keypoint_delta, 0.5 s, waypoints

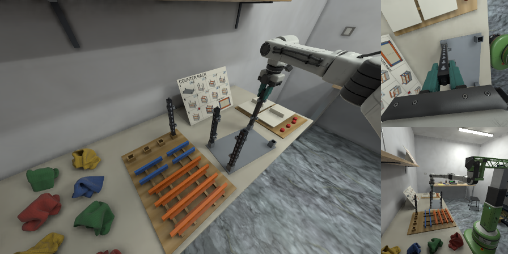R 379 347 613, 0 100 1, 47 1 -88, 24. Base. Head -37 43. Camera 593, 0 68 73, 100 0 0

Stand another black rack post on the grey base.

R501514500495499509504500492 B500500500 E500499
